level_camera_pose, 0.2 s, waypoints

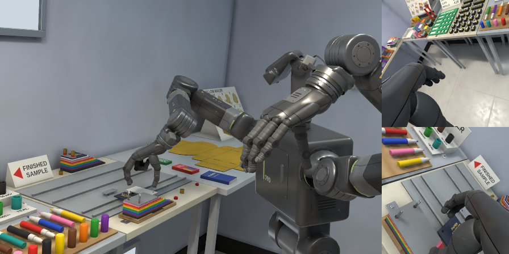R -106 459 1409, 0 100 1, -100 0 9, 62, tips 15 8 124, 24 85 125, 6 85 126, -10 40 66, -21 39 59. L 169 202 793, 0 100 0, 95 0 31, 96, tips 15 12 123, 21 -106 124, 4 -106 125, -13 -107 122, -28 -104 102. Base. Camera 556, 2 19 98, 100 -10 0
R473615602500600501400500509062t500500500i500500500m500500500r500500500l500500500 L542550448500600500595500531096t500500500i500500500m500500500r500500500l500500500 B500500500

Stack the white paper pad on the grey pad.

R473616607500600500400500491062
